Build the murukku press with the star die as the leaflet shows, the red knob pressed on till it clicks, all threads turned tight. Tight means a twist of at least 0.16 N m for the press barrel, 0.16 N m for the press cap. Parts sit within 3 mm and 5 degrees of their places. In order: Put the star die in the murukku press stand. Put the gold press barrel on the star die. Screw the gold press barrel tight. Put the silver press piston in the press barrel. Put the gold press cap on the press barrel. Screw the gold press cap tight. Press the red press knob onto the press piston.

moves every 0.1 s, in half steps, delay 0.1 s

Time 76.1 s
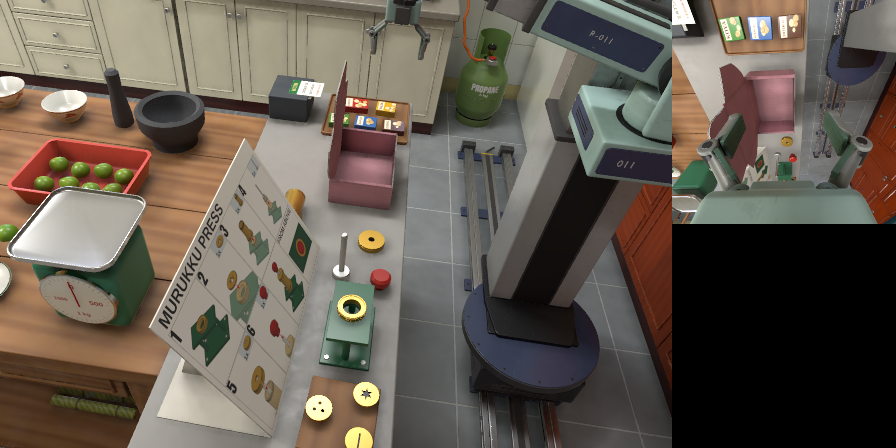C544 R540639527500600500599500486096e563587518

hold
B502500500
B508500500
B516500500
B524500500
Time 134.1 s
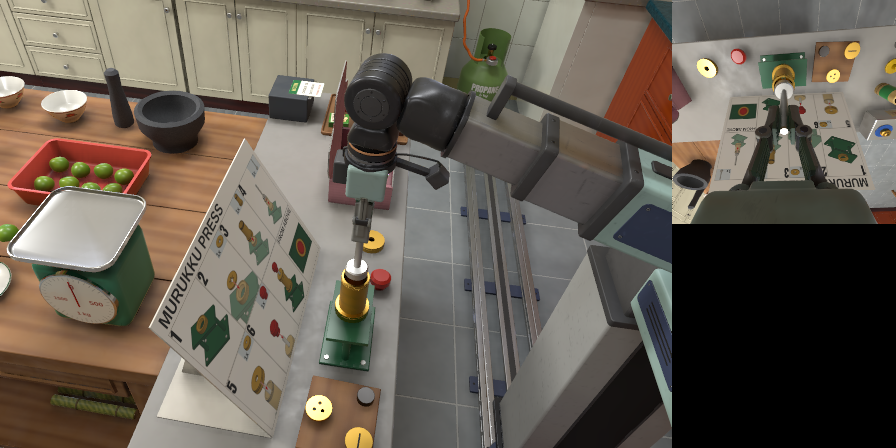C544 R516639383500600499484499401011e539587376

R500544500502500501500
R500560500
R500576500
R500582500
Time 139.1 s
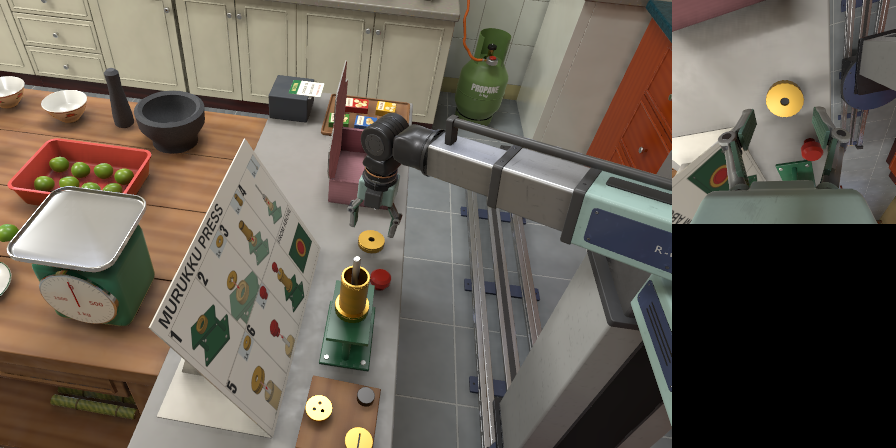C544 R529695442500600500595500468072e548634427

R503550504
R501552503
R501544503
R500532500
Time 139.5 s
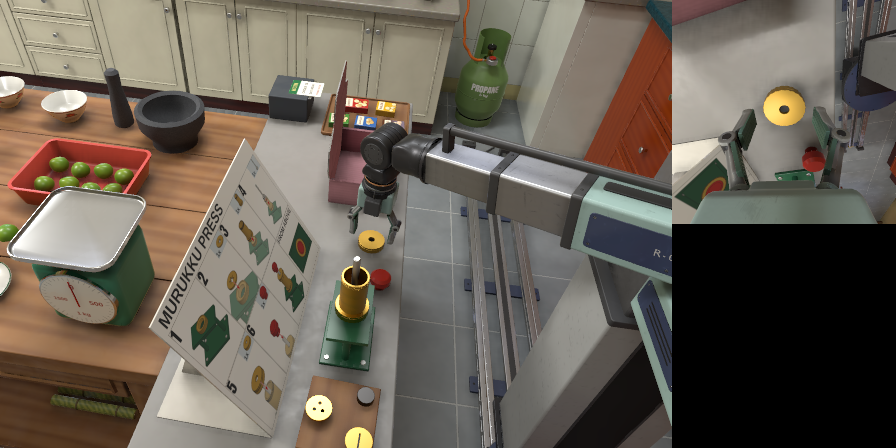C544 R529701443500600500595500468072e548639427

hold
R500510500
hold
hold
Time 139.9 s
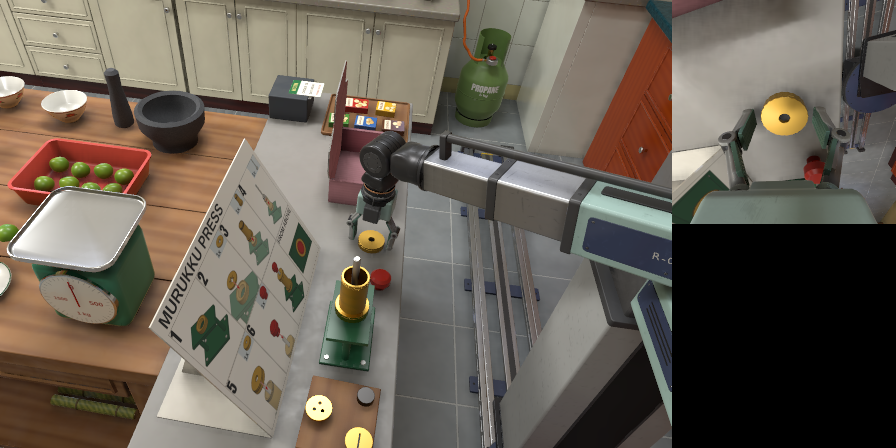C544 R529705443500600500595500468072e548643427

hold
hold
R500500500500500500460
R500500500500500500460
R500500500500500500460
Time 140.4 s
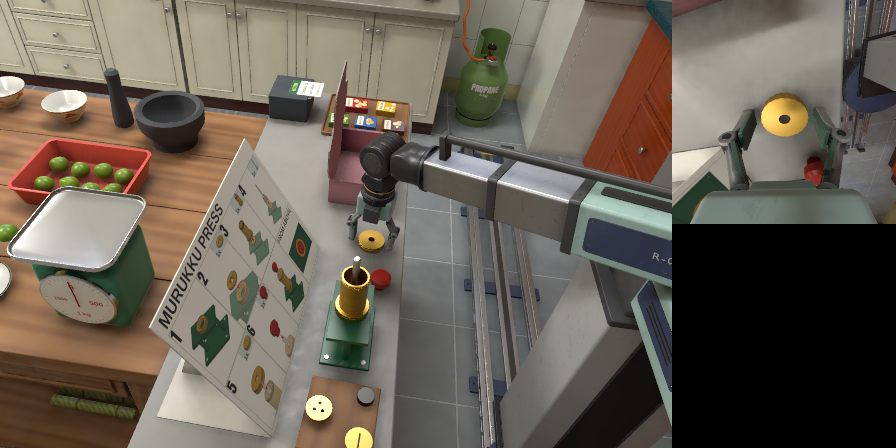C544 R529705443500600500595500468070e548643427

R500500500500500500460
R500500500500500500490
R500500500500500500490
R500500500500500500490
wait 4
R500496500500498500500
R501488498500494500500
R499468493500484500500
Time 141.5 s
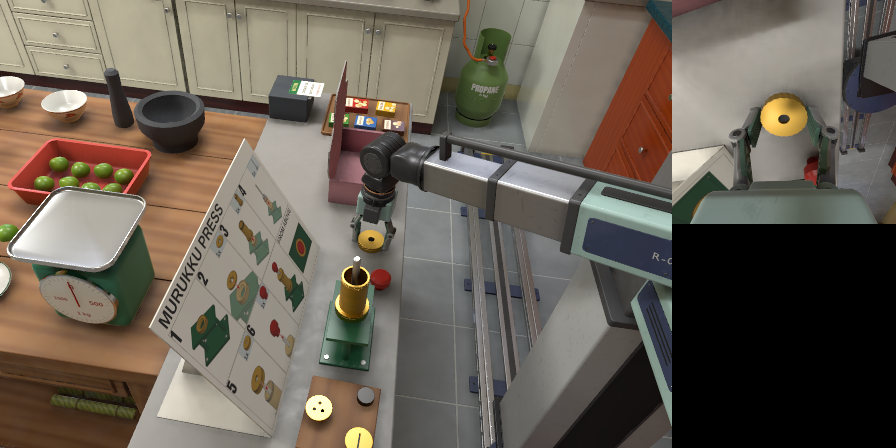C544 R529705443500600500595500468056e548643427

R496446482500472500500
R491416466500456500500
R488394449500446500500
R485376434500438500500
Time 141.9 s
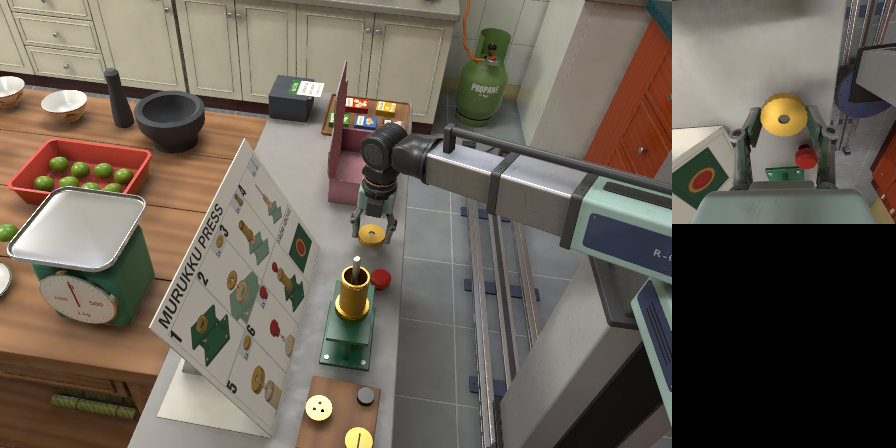C544 R528697440500600500599500483056e548637425

R485368425500436500500
R484364417500434500500
R482364417500434500500
R482364414498432499500
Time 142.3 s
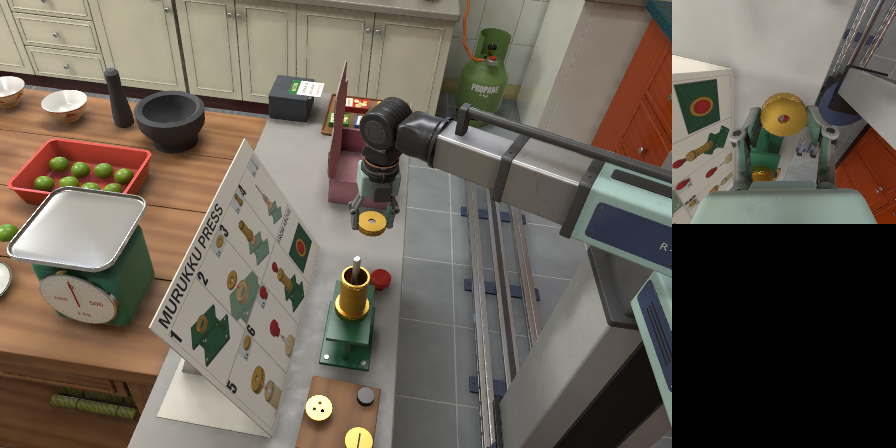C544 R526677429500600501599500516056e547621416

R482366414498432499500
R480374408498432499500
R478386403500434500500
R477412389500434500500
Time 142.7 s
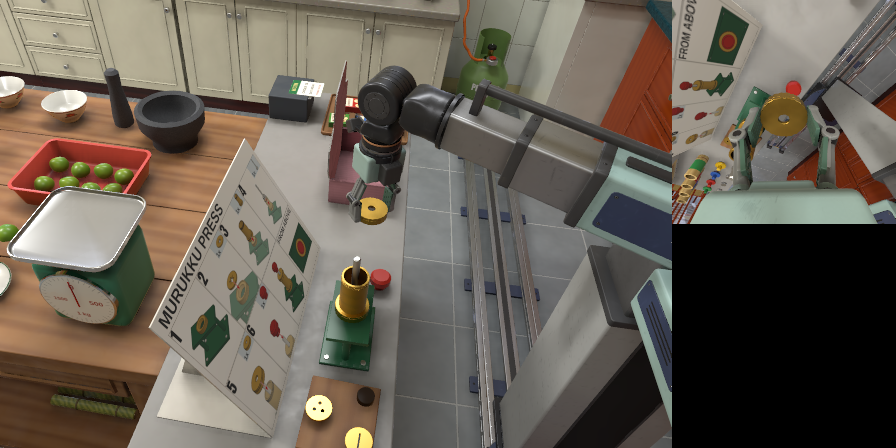C544 R523657416500600500587500550056e545604405

R472438375500434500500
R471466365498436499500
R470486367497440501500
R477500389497452501500
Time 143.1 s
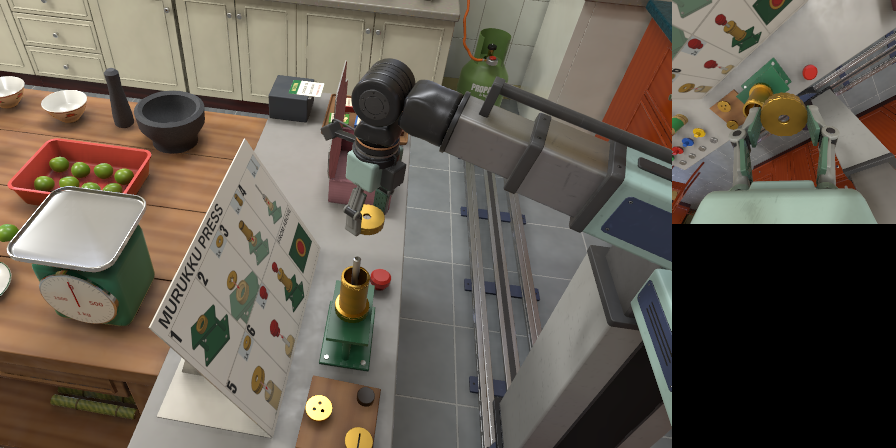C544 R519647397500600501565499576056e542594389

R482508417499464502500
R488510449500478500500
R494508472
hold
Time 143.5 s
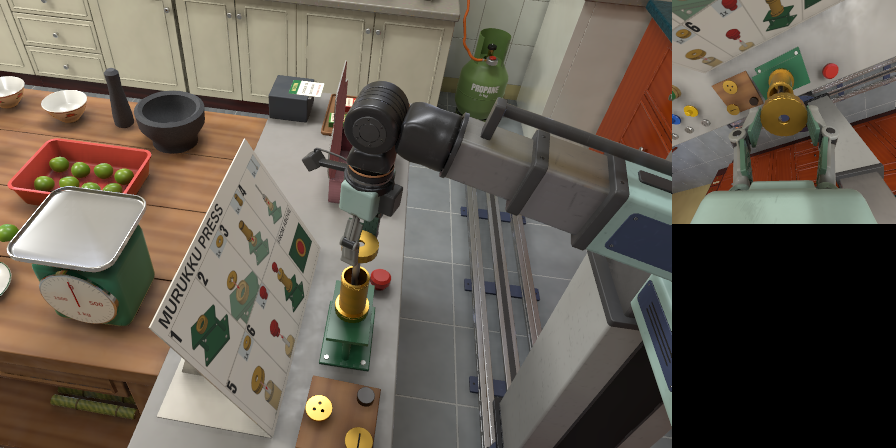C544 R516648384500600500549500587056e540595377

hold
hold
R500500500
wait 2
R500504500
R500510500
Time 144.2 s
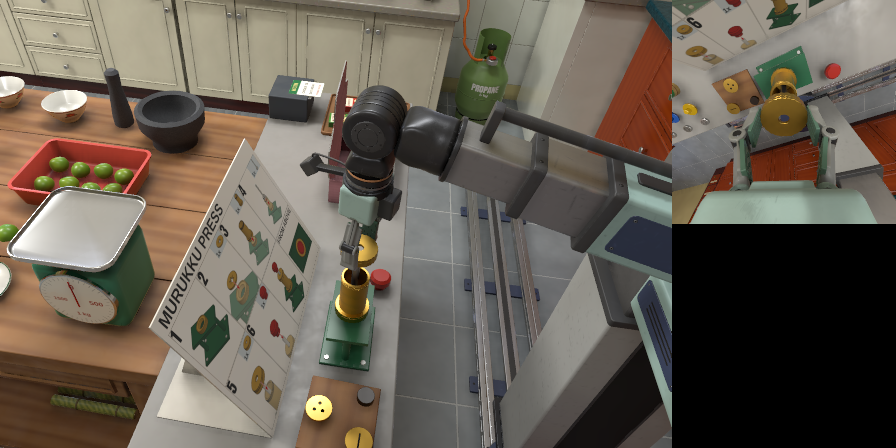C544 R516649383500600500548500588056e539595376

R498522499
R498532499
R498536499
R500538500
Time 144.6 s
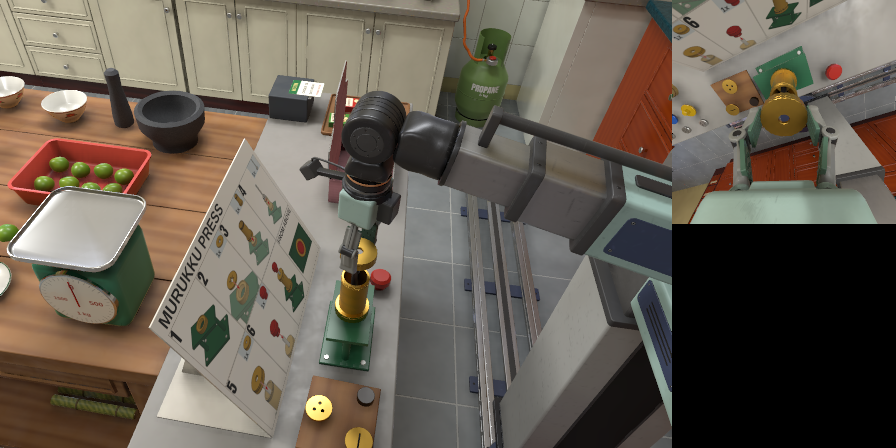C544 R516651383500600500548500588056e539597376

R500542500
R500546500
R500544500
R500536500
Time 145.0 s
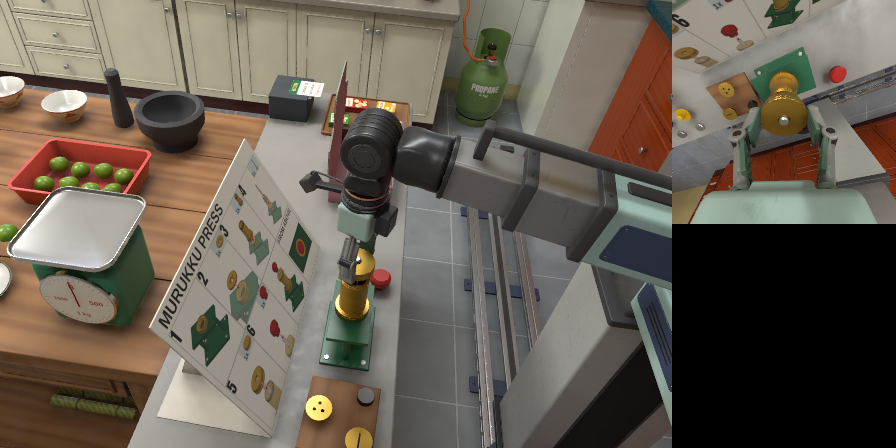C544 R516658383500600500548500588056e539603376

R500524500
R500516500
R500510500
R501508498
